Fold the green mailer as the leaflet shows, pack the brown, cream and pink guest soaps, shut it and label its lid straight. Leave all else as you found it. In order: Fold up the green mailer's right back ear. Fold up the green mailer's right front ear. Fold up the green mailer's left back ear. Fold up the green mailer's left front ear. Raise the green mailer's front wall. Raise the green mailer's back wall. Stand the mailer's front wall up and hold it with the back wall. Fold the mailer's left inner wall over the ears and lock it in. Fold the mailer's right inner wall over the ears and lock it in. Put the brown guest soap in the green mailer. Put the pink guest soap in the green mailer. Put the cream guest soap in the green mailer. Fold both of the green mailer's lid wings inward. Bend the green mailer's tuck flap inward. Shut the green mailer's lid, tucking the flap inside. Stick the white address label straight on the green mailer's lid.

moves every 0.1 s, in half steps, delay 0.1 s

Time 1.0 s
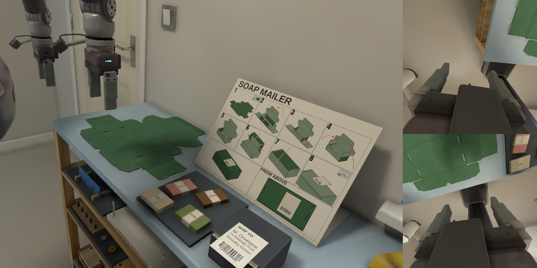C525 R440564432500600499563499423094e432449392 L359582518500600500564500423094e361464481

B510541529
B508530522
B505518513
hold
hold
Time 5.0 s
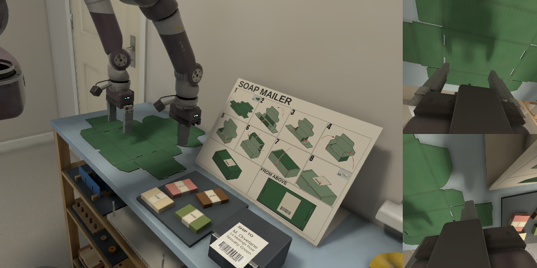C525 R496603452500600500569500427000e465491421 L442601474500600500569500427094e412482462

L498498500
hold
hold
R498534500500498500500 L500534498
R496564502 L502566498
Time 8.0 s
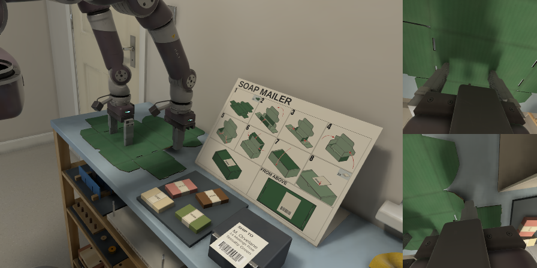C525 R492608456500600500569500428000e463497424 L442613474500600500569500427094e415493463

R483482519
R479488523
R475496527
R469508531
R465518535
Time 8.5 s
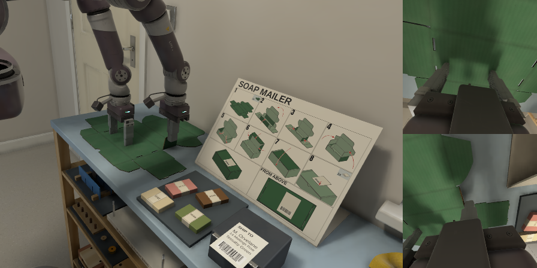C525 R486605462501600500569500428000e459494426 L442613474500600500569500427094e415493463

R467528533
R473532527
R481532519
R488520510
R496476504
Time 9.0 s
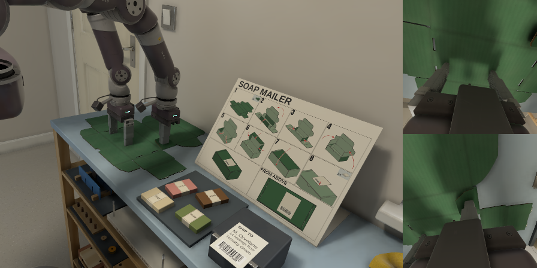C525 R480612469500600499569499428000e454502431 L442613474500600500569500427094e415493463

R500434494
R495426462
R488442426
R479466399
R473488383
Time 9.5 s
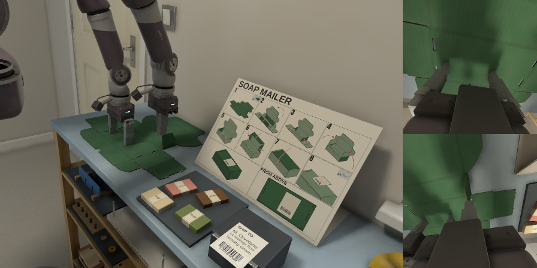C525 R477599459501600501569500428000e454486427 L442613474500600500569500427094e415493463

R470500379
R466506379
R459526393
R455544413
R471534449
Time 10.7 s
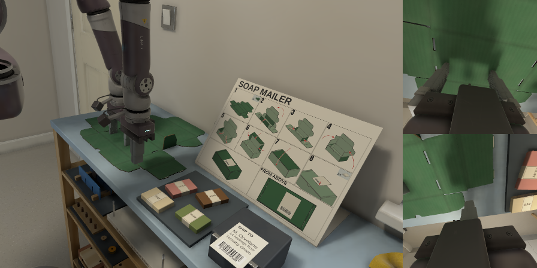C525 R465605425500600500569500428000e457479416 L442613474500600500569500427094e415493463

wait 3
R500524502 L496512498
R500548502 L496514498
R500544500
R498528500
R498516504
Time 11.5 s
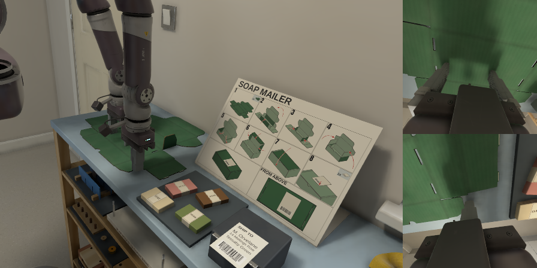C525 R466613425500600500569500428000e459486418 L442613474500600500569500427094e415493463

R494510504
R494506506
R492504508
R490500508
R494494506
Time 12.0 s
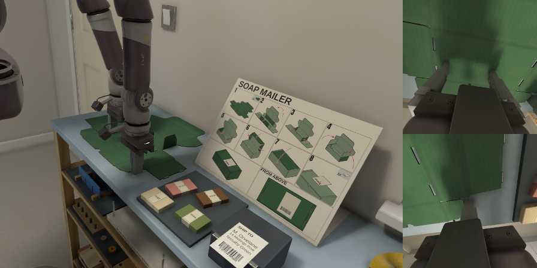C525 R465615426500600500570500428000e459488419 L442613474500600500569500427094e415493463

R496484504
R494474506
R492472508
R490476508
R498490502
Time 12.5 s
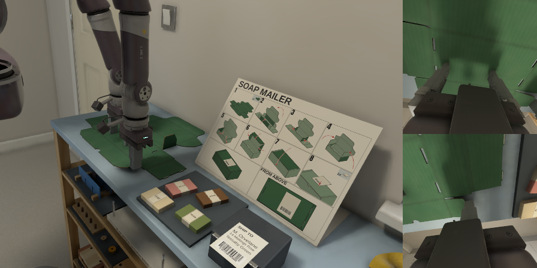C525 R464610427500600500569500428000e457484419 L443613474500600500569500427093e415493463

R506506494
R508524492
R506534494
R500526498
R494510504
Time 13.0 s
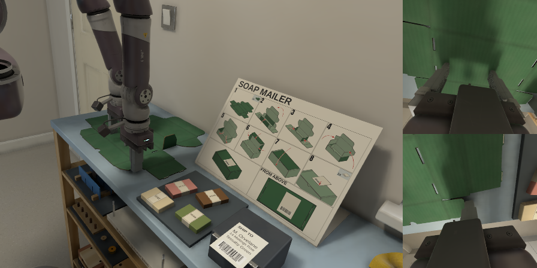C525 R465614426500600500569500428000e458487419 L443613474500600500569500427093e415493463

R494492506
R494482506
R494474508
R492470510
R488470514
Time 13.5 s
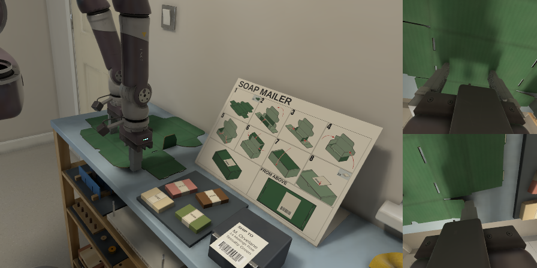C525 R464612427500600500569500428000e457485419 L443613474500600500569500427093e415493463

R486474516
R485478518
R483482521
R477490525
R473498527
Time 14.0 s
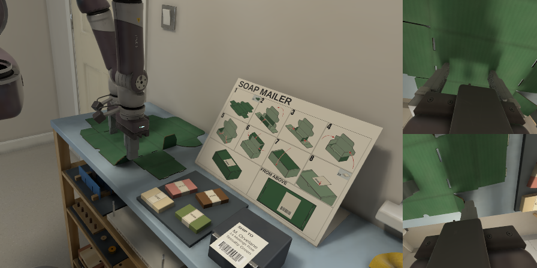C525 R460605430500600500569500428000e452479420 L443613474500600500569500427093e415493463

R469508531
R465518535
R467526535
R471532529
R481532519
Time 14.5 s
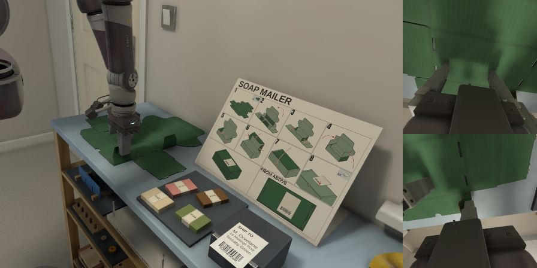C525 R452608439500600500569499428000e445483426 L443613474500600500569500427093e415493463

R488520510
R496476504
R502436500 L494508498
R504430500 L494480500
R504448506500500500540 L494448504500498500460
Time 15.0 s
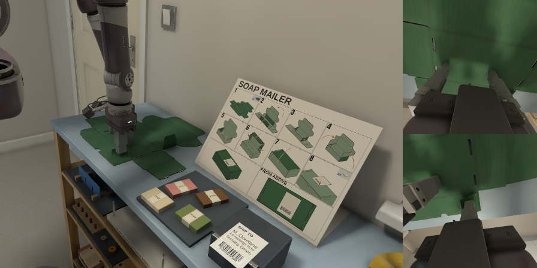C525 R450606442500600500569500428000e443481427 L443613474500600500569500427093e415493463

R501472522500500500540 L495430526500498500460
R499494536500500500540 L488438552500500500460
R499506544498500500540 L484468584500500500460
R501512548500500500540 L483498605500500500460
R501512546500500500519 L481512613500500502486
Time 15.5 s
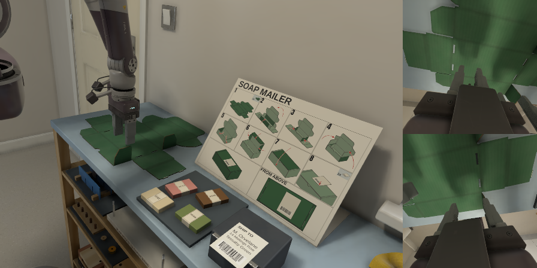C525 R451600449500600500569499428075e440477428 L440600485501600500569499428014e409483469

R499512544 L479512613
R499510542 L479512611502500500500
R499508538 L481512603
R501504524 L488506564
R500502508 L495502524
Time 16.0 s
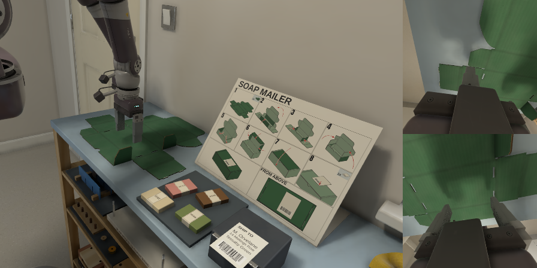C525 R451604461500600499569499428094e439484432 L435604515500600499569499428000e402493485

hold
hold
hold
hold
hold
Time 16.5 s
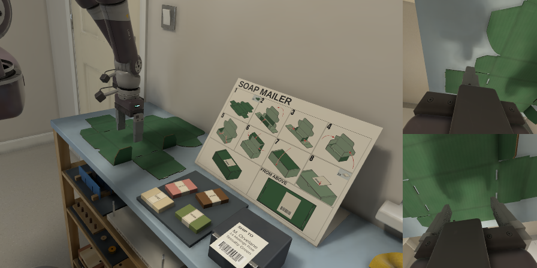C525 R451604462500600499569499428094e439484433 L435604518500600500569500428000e402494487

L500498498
R500500496
hold
hold
hold
R498526498502500502500 L500522498
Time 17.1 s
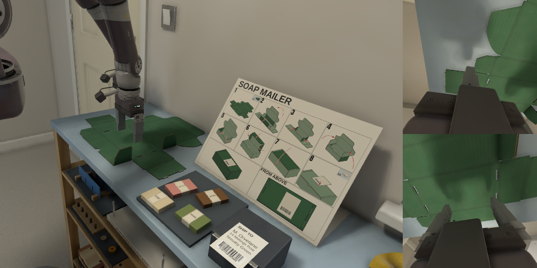C525 R451604462500600499569499428094e439484433 L435604519500600500569500428000e402494487

R498552496 L500544498
R498550496 L502544498
R498530498 L502526498
R498518498 L502514494
R500514498 L502510492
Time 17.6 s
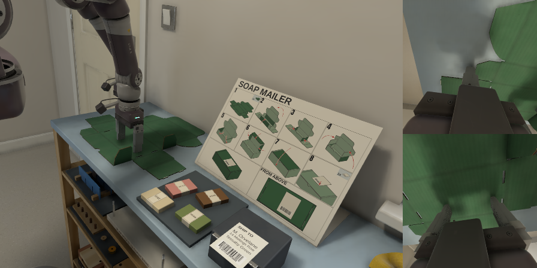C525 R451614462499600500569500428094e440493435 L435612519500600500569500428000e402502487

L506506492
L508502494
L508494496
L506488494
L506480492
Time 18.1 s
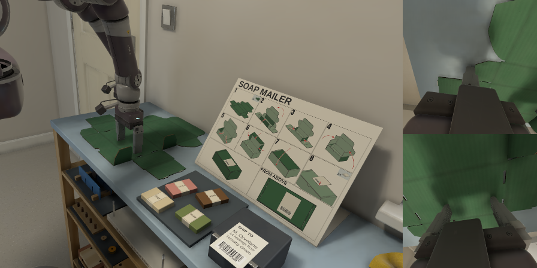C525 R451614462500600500569500428094e440494435 L436613517500600500569500428000e403504487

L506474490
L510472490
L510476490
L500490496
L492508504
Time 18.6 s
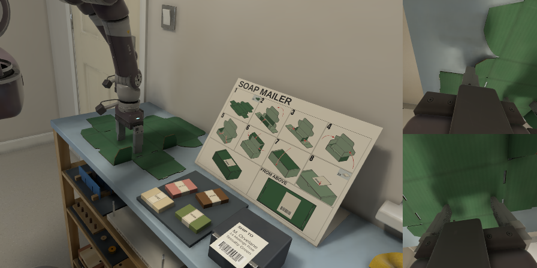C525 R451614462500600500569500427094e440494435 L437608516500600501569501428000e404498485

R498512496 L490524506
L494532506
L500526498
L506508494
L506490494
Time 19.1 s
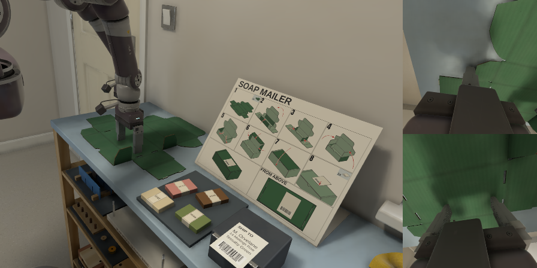C525 R451614462500600500569500427094e440494435 L436613518500600500569500428000e403504487

L504478494
L506472492
L510470490
L512470488
L514472486
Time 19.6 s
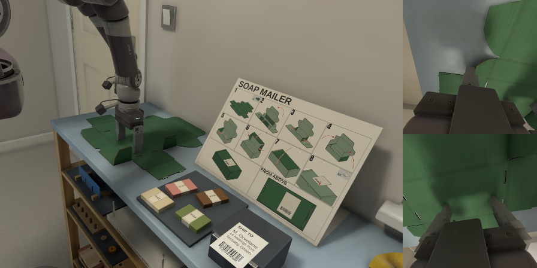C525 R451614462500600500569500427094e440494435 L437608516500600500569500428000e404499485

L516478484
L517482481
L521488477
L525496473
L529508467
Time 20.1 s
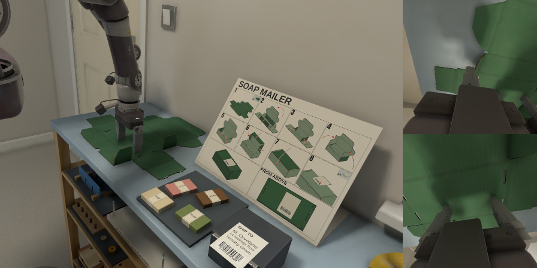C525 R451614462500600500569500427094e440494435 L442603512500600500569500428000e406495482

L531518465
L531526465
L527532469
L517534479
L510520488
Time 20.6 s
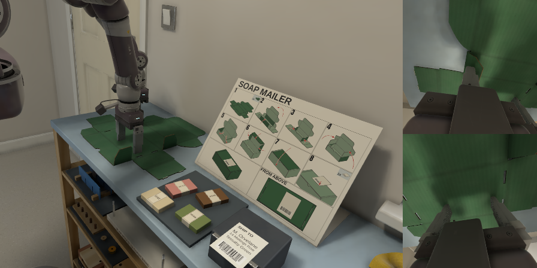C525 R451614462500600500569500427094e440494435 L450608503500600500569500428000e411500477

L504476496
L494434500
L462426497
L426440490
L399466483
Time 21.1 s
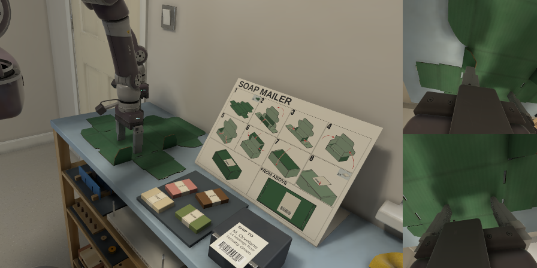C525 R451614462500600500569500427094e440494435 L447601502500600500569500428000e409492476

L383488477
L377498476
L379502473
L393524465
L413544459
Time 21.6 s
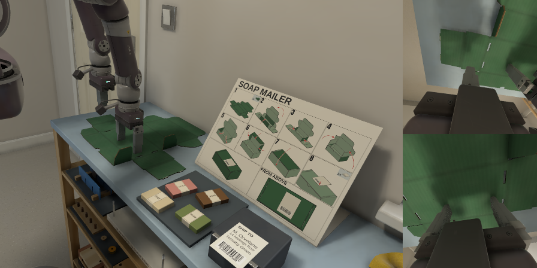C525 R451614462500600500569500427094e440494435 L417597496501600500569500428000e397476478

L447534470
L480512487
hold
hold
hold
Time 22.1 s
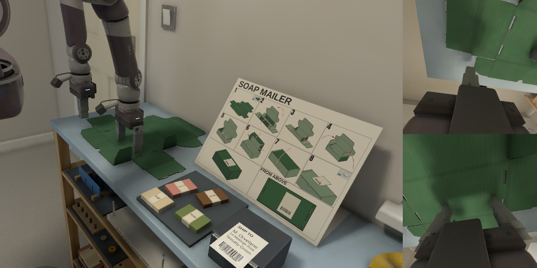C525 R451614462500600500569500427094e440494435 L405604490500600500569500428000e395479480

Re502510498 L498526500500502500500e510524514
L496548502
L496546500500502500500
L500528498
L502516496
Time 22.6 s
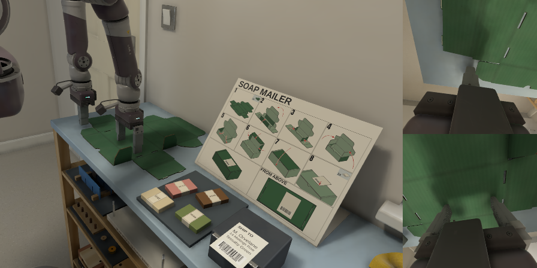C525 R451614462500600500569500427094e440494435 L405611491500600500568500427000e397486483

L504510494
L506506492
L508500492
L506494492
L504488494
